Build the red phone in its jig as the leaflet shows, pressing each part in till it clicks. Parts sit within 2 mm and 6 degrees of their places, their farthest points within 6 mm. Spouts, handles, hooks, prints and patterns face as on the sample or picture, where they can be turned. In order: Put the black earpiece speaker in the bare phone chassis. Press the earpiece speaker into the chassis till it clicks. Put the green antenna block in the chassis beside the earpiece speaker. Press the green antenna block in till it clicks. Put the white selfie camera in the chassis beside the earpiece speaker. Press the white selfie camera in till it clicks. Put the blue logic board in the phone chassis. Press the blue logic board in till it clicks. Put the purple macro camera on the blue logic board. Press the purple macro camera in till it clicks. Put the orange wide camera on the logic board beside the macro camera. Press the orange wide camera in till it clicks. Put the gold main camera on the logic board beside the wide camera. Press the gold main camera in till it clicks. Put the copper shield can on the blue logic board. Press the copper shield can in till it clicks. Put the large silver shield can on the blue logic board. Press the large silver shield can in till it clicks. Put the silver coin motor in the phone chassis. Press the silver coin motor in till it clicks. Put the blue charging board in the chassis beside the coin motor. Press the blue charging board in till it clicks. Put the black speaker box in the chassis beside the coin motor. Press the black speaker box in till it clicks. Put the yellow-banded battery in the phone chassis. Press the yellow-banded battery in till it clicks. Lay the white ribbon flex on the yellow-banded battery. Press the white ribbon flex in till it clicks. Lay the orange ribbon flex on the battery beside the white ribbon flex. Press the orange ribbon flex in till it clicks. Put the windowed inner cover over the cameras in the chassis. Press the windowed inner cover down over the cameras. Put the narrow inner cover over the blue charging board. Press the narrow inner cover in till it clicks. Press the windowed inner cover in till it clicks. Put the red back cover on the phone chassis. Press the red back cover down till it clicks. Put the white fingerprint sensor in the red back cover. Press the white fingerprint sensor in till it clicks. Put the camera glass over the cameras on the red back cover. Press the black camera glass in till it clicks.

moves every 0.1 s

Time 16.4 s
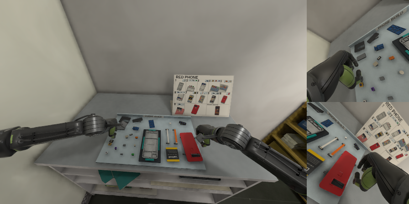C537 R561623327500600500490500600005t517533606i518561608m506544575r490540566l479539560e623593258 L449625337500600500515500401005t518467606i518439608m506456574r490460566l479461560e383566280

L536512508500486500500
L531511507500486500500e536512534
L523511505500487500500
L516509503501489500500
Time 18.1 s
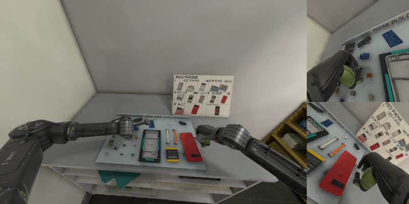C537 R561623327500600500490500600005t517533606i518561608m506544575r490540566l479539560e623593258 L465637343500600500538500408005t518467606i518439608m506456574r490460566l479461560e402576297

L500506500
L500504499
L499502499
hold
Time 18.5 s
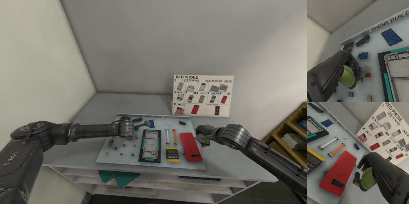C537 R561623327500600500490500600005t517533606i518561608m506544575r490540566l479539560e623593258 L465639343500600500538500407005t518467606i518439608m506456574r490460566l479461560e402577297

hold
Lt500496500i501505500
hold
Li501505500
Lt500498500i501505500
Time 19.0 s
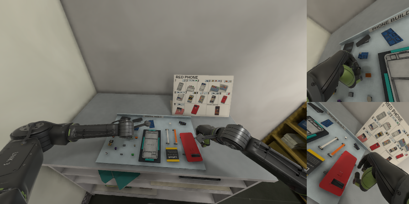C537 R561623327500600500490500600005t517533606i518561608m506544575r490540566l479539560e623593258 L465639343500600500538500407000t518463607i519443608m506456574r490460566l479461560e402577297

Li500505500
Lt500503499i500501499
Lt500500498i500502498m500500498r500500498l500500498
Lm500500497r500500497
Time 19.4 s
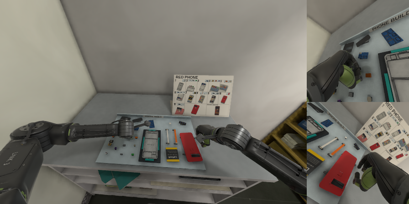C537 R561623327500600500490500600005t517533606i518561608m506544575r490540566l479539560e623593258 L465639343500600500538500407000t518465606i519446608m506456574r490460566l478461559e402577297

Lt500498499i500503499m500500497l501500497
Lm500500497r500500497
Lm500500497l501499498
Lr500499498
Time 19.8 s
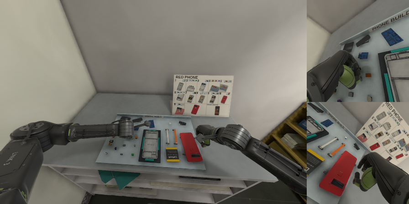C537 R561623327500600500490500600005t517533606i518561608m506544575r490540566l479539560e623593258 L465639343500600500538500407000t517465606i519446608m506456569r490460562l479460556e402577297

Ll500499499
hold
L500498499
L500496499
L500493499
L500491499
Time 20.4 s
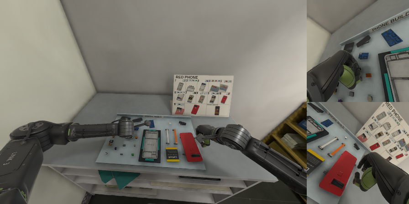C537 R561623327500600500490500600005t517533606i518561608m506544575r490540566l479539560e623593258 L465638343500600500538500407000t517465606i519446608m506456568r490459561l479460555e402576297

L503489500500503500500
L509488500500506500500e501491504
L519488501500509500500
L529488502500511500500
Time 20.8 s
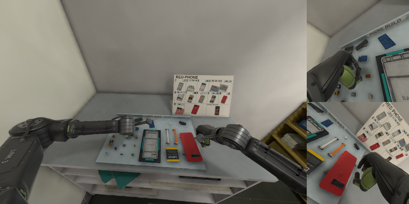C537 R561623327500600500490500600005t517533606i518561608m506544575r490540566l479539560e623593258 L470633344500600500530500405000t517465606i519446608m506456568r490459561l479460555e404573299

L538491503500511500500
L545493503500511500500
L544496502500511499500e532498516
L538498502500511499500
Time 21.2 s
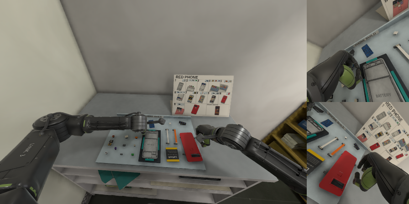C537 R561623327500600500490500600005t517533606i518561608m506544575r490540566l479539560e623593258 L488630346500600500514500401000t517465606i519446608m506456568r490459561l479460555e415573306

L529500502500511500500
L521501501500509500500
L511501500500506499500
L504501500500504499500
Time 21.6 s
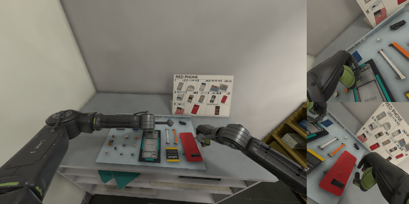C537 R561623327500600500490500600005t517533606i518561608m506544575r490540566l479539560e623593258 L497631347500600499501499400000t517465606i519446608m506456568r490459561l479460555e421573309

hold
hold
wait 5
L498499499
hold
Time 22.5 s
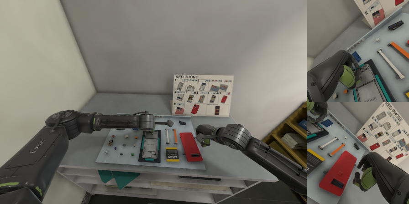C537 R561623327500600500490500600005t517533606i518561608m506544575r490540566l479539560e623593258 L498631347500600500499500400000t517465606i519446608m506456568r490459561l479460555e421573309

L498499499
hold
hold
L499501499501500500500
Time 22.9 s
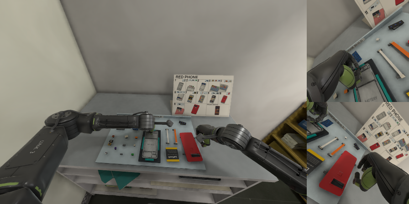C537 R561623327500600500490500600005t517533606i518561608m506544575r490540566l479539560e623593258 L497631347500600500499500400000t517465606i519446608m506456568r490459561l479460555e421573309

L499503500
L499505500
L499504499
L499503499
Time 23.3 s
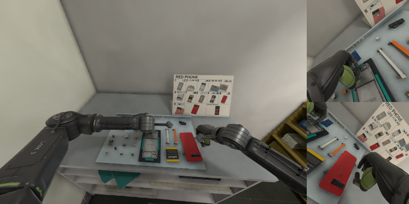C537 R561623327500600500490500600005t517533606i518561608m506544575r490540566l479539560e623593258 L497633347500600500499500400000t517465606i519446608m506456568r490459561l479460555e421574308

hold
L500500499
L500500499t500498500i500502499
Lt500499500i500501500
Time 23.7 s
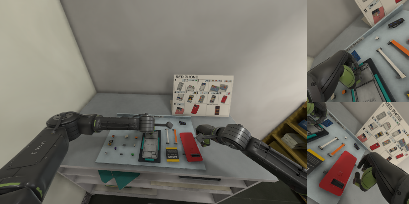C537 R561623327500600500490500600005t517533606i518561608m506544575r490540566l479539560e623593258 L497634347500600500499500400000t517465606i519446608m506456568r490459561l479460555e421575308

L499499499t500501500i500499500
L499499498t500503500i499496500
Lt500504500i499495500
L499498499t500501500i499494500m500500501r500500501l500500501
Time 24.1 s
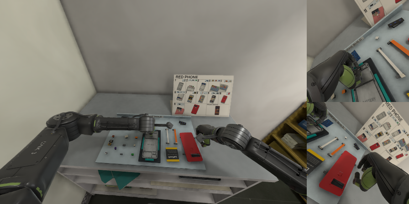C537 R561623327500600500490500600005t517533606i518561608m506544575r490540566l479539560e623593258 L497634347500600500499500400004t517468606i518442608m506456568r490459561l479460555e421575308

L498496499
L496493498m500500502r500500502
L495491497m500500502r500500502l500500502
L496493498m500500502r500500502
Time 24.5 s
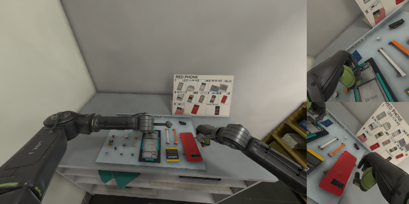C537 R561623327500600500490500600005t517533606i518561608m506544575r490540566l479539560e623593258 L496631346500600500499500400005t517467606i518439608m506456571r490459563l478460557e420574308

Lm500500502r500500502
Lm500500502
Lm500500502r500501501l500501501
L500499499500501500500t500495500i501505500m500500502r500501501l501501502
L500499499500507500500m500500502
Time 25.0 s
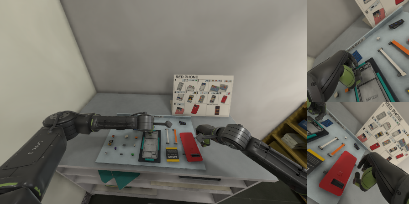C537 R561623327500600500490500600005t517533606i518561608m506544575r490540566l479539560e623593258 L496631346500600500497500400001t517465606i518441608m506457573r490460566l479461559e419574308

L500500500500514500500i501505500e492494498
L499500500500517500500i500505500
L499500500500517500500i500505500
L500500499500517500500t500499500
